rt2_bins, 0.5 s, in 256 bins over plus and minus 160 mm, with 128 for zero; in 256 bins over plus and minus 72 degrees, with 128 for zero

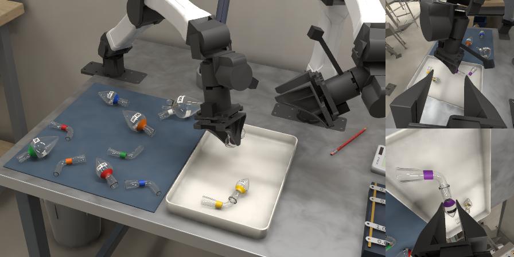R 339 158 67, 22 26 -94, 17 94 30, 28. L 325 248 208, 29 -80 -53, -95 -17 -26, 70. Camera 1228 365 738, -77 -26 -58, -35 94 4

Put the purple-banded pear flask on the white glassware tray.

0 129 127 89 126 129 128 194 128 128 128 128 128 128 18
